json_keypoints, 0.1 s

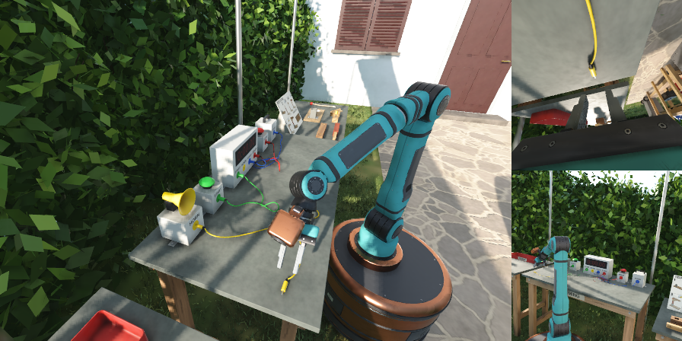R 372 625 77, -1 64 -77, -100 -1 0, 32. Camera 291 1038 618, 34 -79 -51, -91 -41 1
{"arm": {"points": [373.2, 548.4, 169.4, 397.9, 625.9, 77.4, 345.6, 625.1, 77.6]}}

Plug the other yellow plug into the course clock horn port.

{"arm": {"points": [373.5, 540.4, 141.1, 398.3, 627.0, 57.7, 346.0, 626.3, 57.8]}}
